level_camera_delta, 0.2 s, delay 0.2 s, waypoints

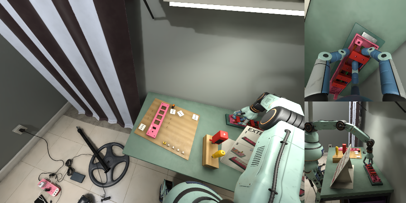R 669 749 391, -3 100 0, 31 1 95, 34, tips 0 -25 146, 23 13 147, -22 12 145. Base. Camera 803, 0 79 61, 100 0 0

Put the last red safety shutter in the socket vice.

R500490500500500500503t500500500i499500500m495503502 B500500500
